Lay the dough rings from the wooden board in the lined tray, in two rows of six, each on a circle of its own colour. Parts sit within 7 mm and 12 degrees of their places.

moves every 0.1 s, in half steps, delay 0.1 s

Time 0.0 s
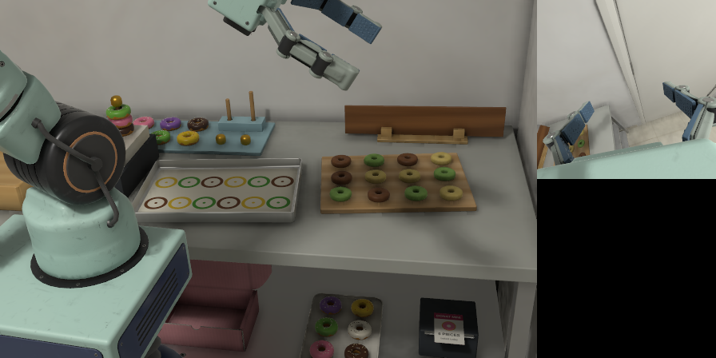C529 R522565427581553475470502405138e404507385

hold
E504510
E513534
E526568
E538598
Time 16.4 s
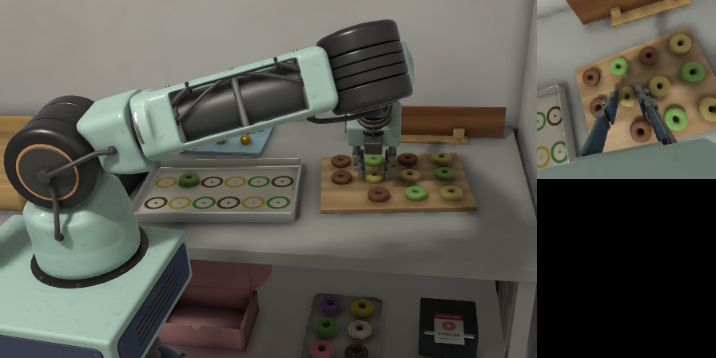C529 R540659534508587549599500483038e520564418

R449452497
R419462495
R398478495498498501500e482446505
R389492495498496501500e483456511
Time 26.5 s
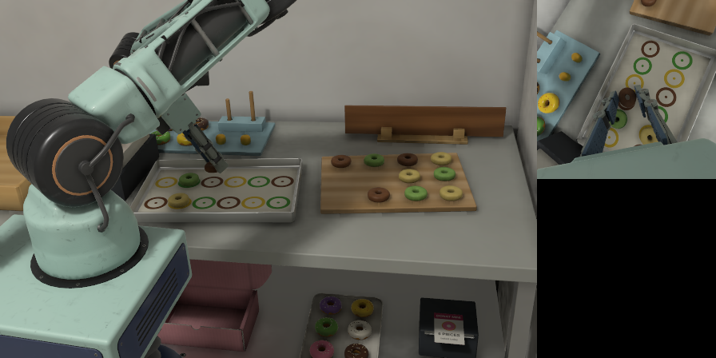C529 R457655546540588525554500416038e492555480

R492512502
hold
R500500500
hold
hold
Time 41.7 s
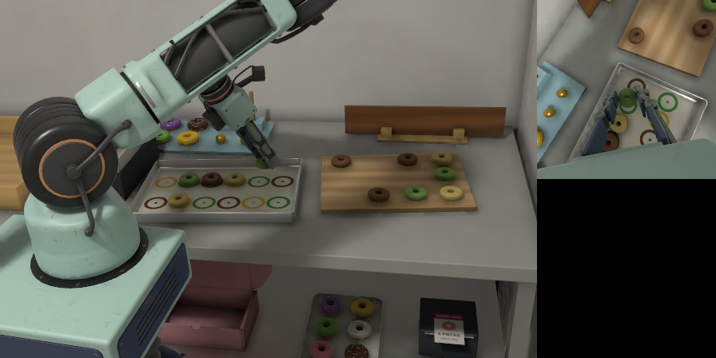C529 R482655544540588526555500416038e504554465

R492510497
hold
R500500500
hold
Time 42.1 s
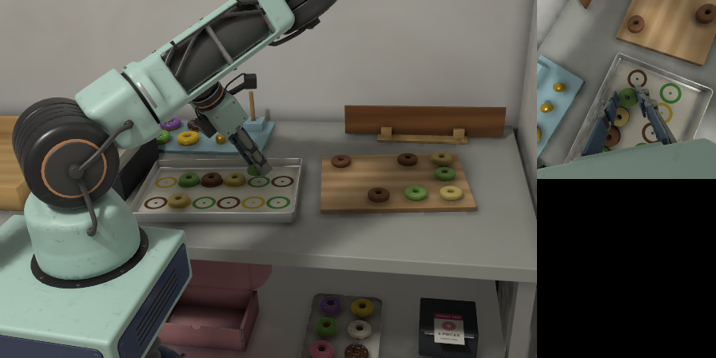C529 R481657544539588526554500416038e503554465

R501502502
R501514502
R498526501
R498528501
R500522500500500500514
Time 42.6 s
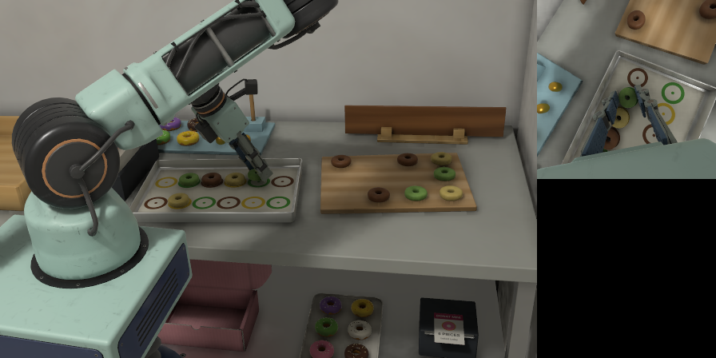C529 R481661544539588525554500416038e503557467

R500512500
hold
hold
hold
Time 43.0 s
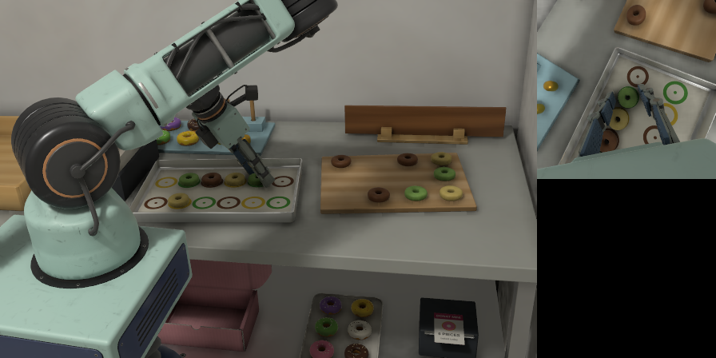C529 R481662544539588525554500416052e503557468

hold
R500488500e501498497
R503474501e503490489
R517458502e503476480
R537450506499498498500e507470469
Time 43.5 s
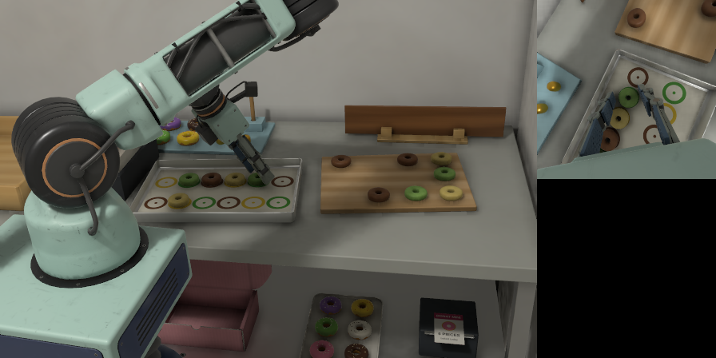C529 R481659544539588525554500416052e504555465

R566456515501494497500e515476459
R591474518502492499500e521490453
R606486522502488499500e526502450
R606496522502486499500e523510458
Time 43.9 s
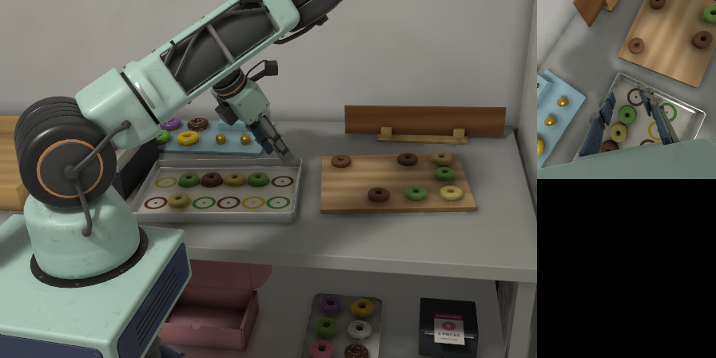C529 R497651547539588528558500418052e508552456

R599502521503484496500e522516464
R593506519503484496500e519520472
R575512515504488498500e517522480
R560516512504490498500e513520486
